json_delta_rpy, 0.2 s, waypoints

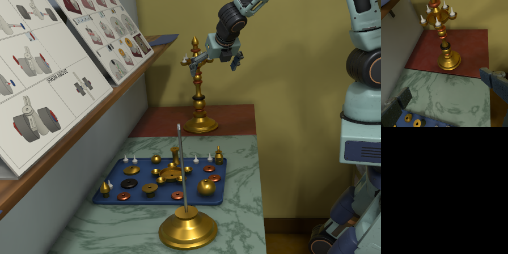R 533 -136 308, 43 -57 -70, -80 -60 0, 138. Base. Camera 110 1185 630, 34 -87 -36, -94 -34 -7

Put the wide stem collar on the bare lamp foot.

{"arm": {"position": {"x": -7.8, "y": 17.3, "z": -1.0}, "rotation": {"roll": -3.7, "pitch": -3.4, "yaw": -5.7}}, "base": {"forward": 0.0, "left": 0.1, "turn_left": 0.0}}
